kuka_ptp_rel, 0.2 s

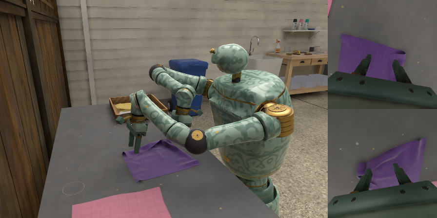R joints 127 24 -99 131 121 -95 129, 403 -54 72, 17 3 -98, -11 99 1, 58. L joints 94 -4 -58 67 107 -140 -59, 619 -29 74, 17 2 -99, 14 -99 1, 58. Torso joints 162. Base. Camera 781 855 563, -30 -89 -33, -95 32 0

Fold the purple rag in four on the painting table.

R: PTP_REL {A1 0.03, A2 -0.31, A3 0.00, A4 -0.11, A5 0.00, A6 0.05, A7 0.17}
L: PTP_REL {A1 0.07, A2 -0.78, A3 0.42, A4 -1.32, A5 -1.12, A6 0.29, A7 -2.57}
